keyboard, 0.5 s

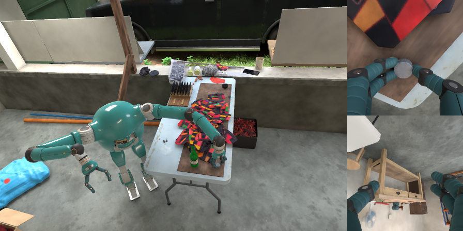R -531 1079 697, 47 71 -52, 74 0 67, 85, tips 0 -52 146, 12 50 147, -12 50 147. L 160 1289 930, 0 100 -1, 96 0 29, 20, tips 0 18 144, 12 -19 146, -12 -19 146. Base. Camera 1312, -7 66 75, 99 11 0

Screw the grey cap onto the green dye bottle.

L> r37 x15 index 0 1 0 middle 0 1 0
